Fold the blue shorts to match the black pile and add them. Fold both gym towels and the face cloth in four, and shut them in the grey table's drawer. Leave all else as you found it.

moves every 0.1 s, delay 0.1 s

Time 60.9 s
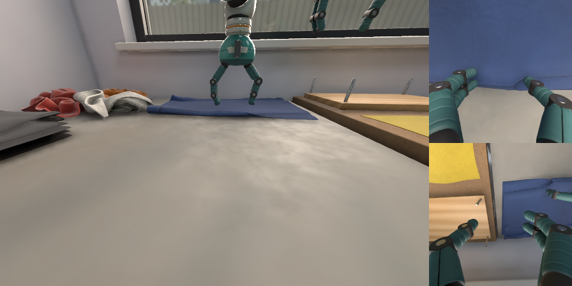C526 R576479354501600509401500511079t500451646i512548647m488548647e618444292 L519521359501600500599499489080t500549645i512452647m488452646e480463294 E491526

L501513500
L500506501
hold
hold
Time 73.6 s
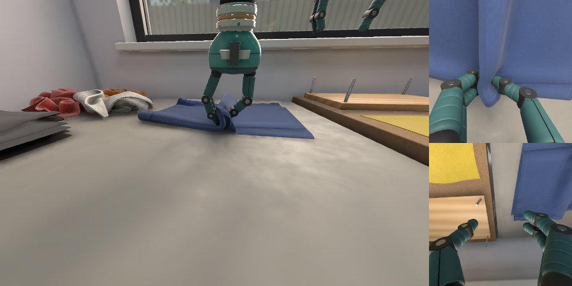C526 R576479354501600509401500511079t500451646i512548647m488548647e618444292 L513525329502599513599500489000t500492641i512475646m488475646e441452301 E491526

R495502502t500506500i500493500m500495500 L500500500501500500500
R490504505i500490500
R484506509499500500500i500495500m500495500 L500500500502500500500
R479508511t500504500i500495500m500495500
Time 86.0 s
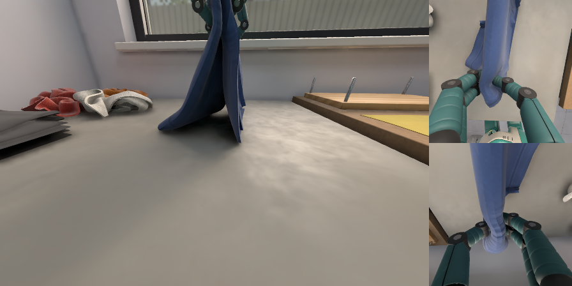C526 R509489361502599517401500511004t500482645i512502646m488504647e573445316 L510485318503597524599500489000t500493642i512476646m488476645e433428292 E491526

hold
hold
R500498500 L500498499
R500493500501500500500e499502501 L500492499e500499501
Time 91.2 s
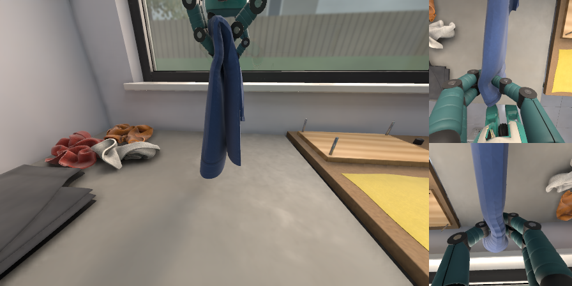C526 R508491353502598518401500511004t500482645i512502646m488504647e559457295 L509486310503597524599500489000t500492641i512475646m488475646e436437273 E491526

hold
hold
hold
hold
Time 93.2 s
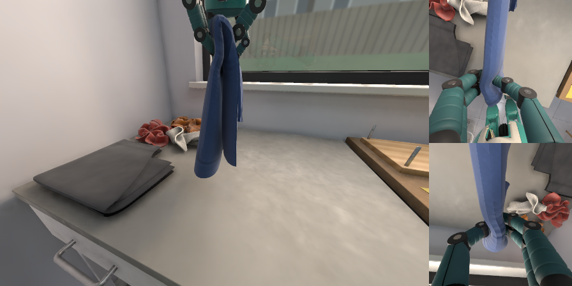C526 R508497354502598518401500512004t500482645i512502646m488504647e559464296 L508493311503597524599500489000t500494642i512476646m488476646e435443273 E491526

hold
hold
hold
hold
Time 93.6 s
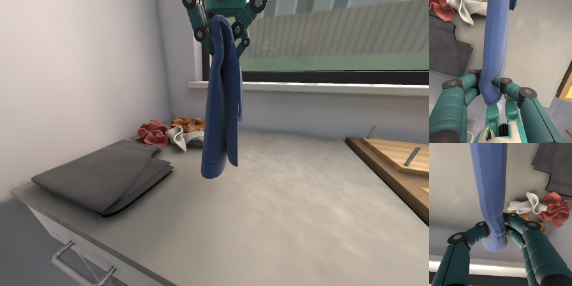C526 R508497353502598518401500511004t500482645i512502646m488504647e559464296 L508493310503597524599500489000t500492642i512476646m488476646e435443273 E491526

hold
hold
E502500
E517500
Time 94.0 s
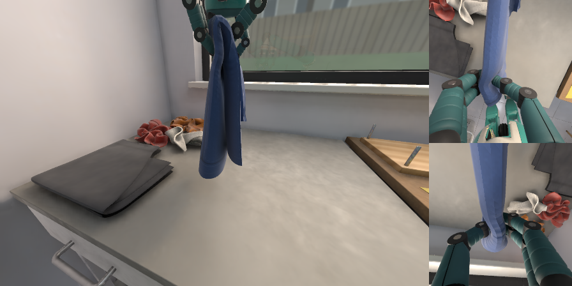C526 R507497353502598518401500511004t500482645i512502646m488504647e559464296 L508493310503597524599500489000t500493642i512476646m488476646e435443273 E491526

E546500
E577500
E595500
E593500
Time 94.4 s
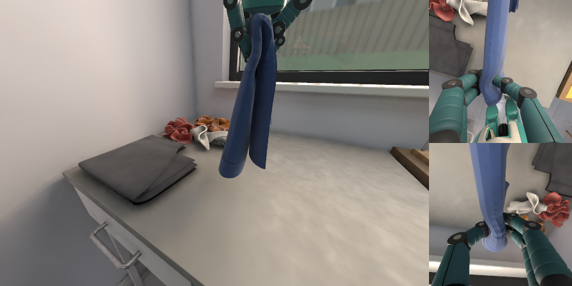C526 R526500351505598517403500526004t500482645i512502646m488504647e568467286 L520496308506597523597500474000t500493642i512476646m488476646e443446282 E503526

E569500
hold
hold
hold
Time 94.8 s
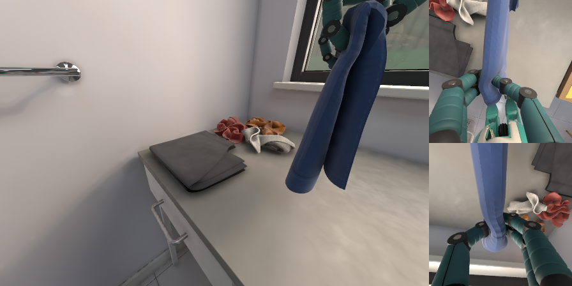C526 R564494336510598515417500555004t500482645i512502646m488504647e584461261 L545490297513597520584500445000t500493642i512476646m488476646e463440297 E519526

hold
hold
hold
hold
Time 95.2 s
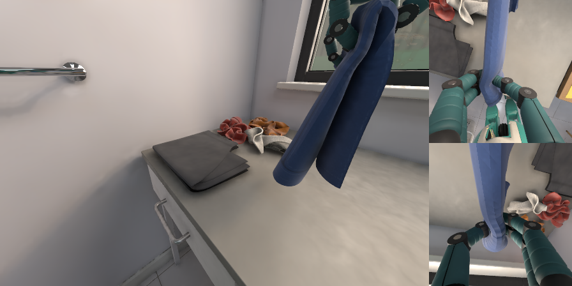C526 R566494335510598515418500557004t500482645i512502646m488504647e584461260 L546490296514597520583500444000t500493642i512476646m488476646e465440298 E520526

hold
hold
hold
hold
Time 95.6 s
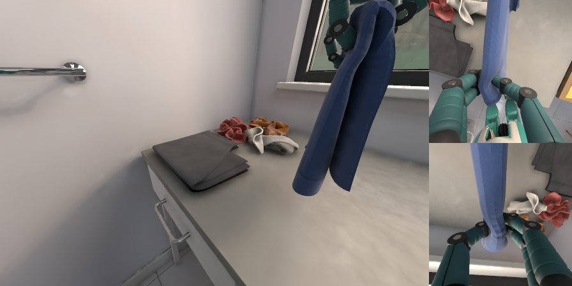C526 R566494335510598515418500557004t500482645i512502646m488504647e584461260 L546490296514597520583500443000t500493642i512476646m488476646e465440298 E520526

hold
hold
hold
hold
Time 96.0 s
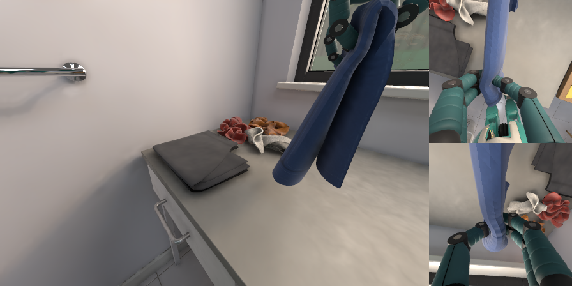C526 R566494335510598515418500557004t500482645i512502646m488504647e584461260 L546490296514597520583500444000t500493642i512476646m488476646e465440298 E520526

hold
hold
hold
hold
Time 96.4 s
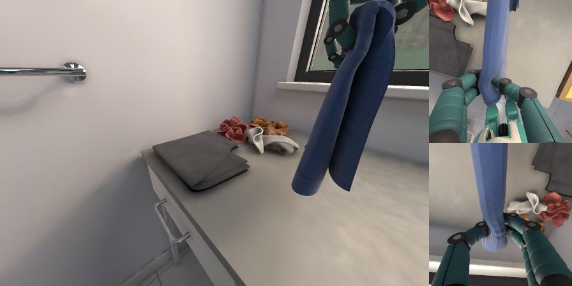C526 R566494335510598515418500557004t500482645i512502646m488504647e584461260 L546490296514597520583500443000t500492641i512476646m488476646e465440298 E520526

hold
hold
hold
hold
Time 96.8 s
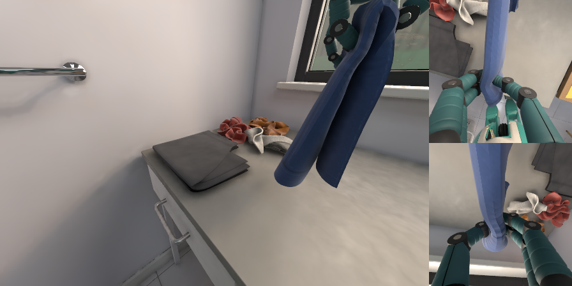C526 R566494335510598515418500557004t500482645i512502646m488504647e584461260 L546490296514597520583500444000t500493642i512476646m488476646e465440298 E520526

hold
hold
hold
hold
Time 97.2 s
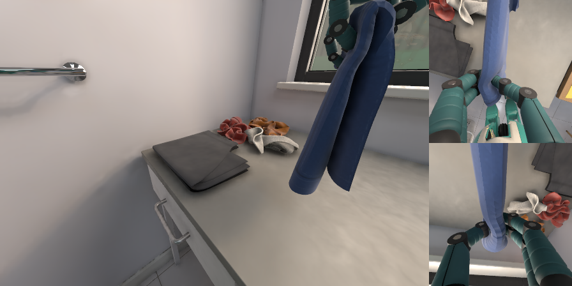C526 R566494335510598515418500557004t500482645i512502646m488504647e584461260 L546490296514597520583500443000t500492641i512476646m488476646e465440298 E520526

hold
hold
hold
hold
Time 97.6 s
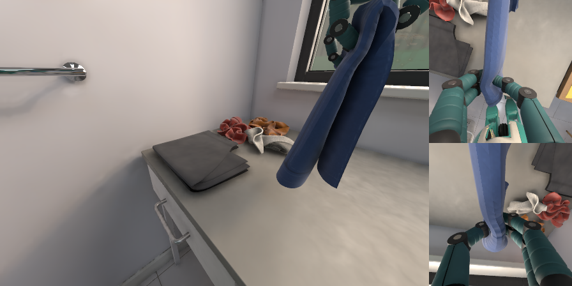C526 R566494335510598515418500557004t500482645i512502646m488504647e584461260 L546490296514597520583500444000t500493642i512476646m488476646e465440298 E520526

hold
hold
hold
hold
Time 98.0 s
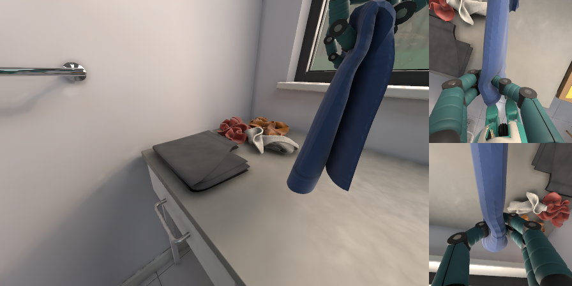C526 R566494335510598515418500557004t500482645i512502646m488504647e584461260 L546490296514597520583500443000t500492641i512476646m488476646e465440298 E520526

hold
hold
hold
hold
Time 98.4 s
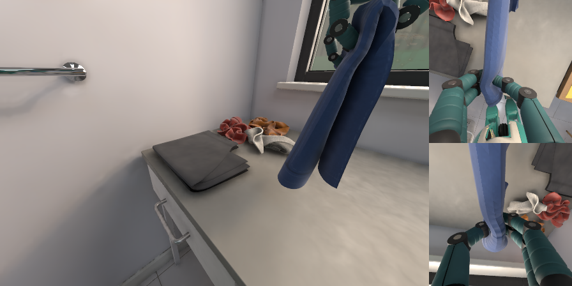C526 R566494335510598515418500557004t500482645i512502646m488504647e584461260 L546490296514597520583500444000t500493642i512476646m488476646e465440298 E520526

hold
hold
hold
hold
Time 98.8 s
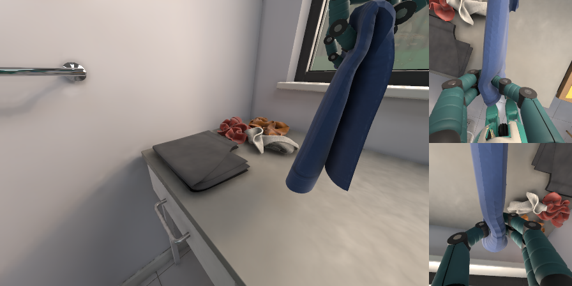C526 R566494335510598515418500557004t500482645i512502646m488504647e584461260 L546490296514597520583500443000t500492641i512476646m488476646e465440298 E520526

hold
hold
hold
hold
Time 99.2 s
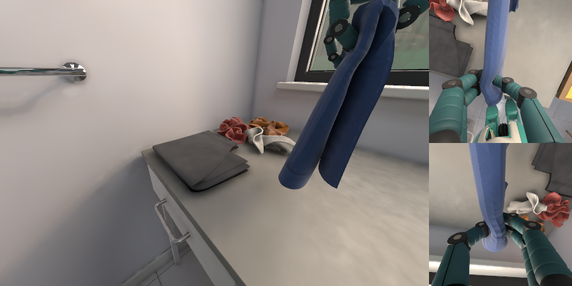C526 R566494335510598515418500557004t500482645i512502646m488504647e584461260 L546490296514597520583500444000t500493642i512476646m488476646e465440298 E520526

hold
hold
hold
hold
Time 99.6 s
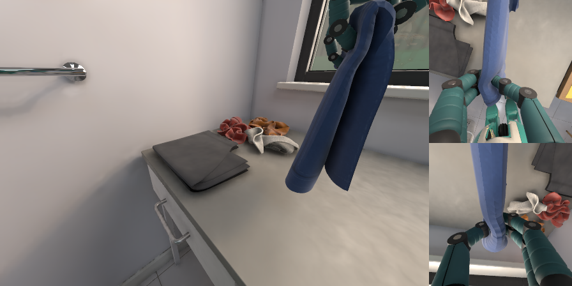C526 R566494335510598515418500557004t500482645i512502646m488504647e584461260 L546490296514597520583500443000t500492641i512476646m488476646e465440298 E520526

hold
hold
hold
hold
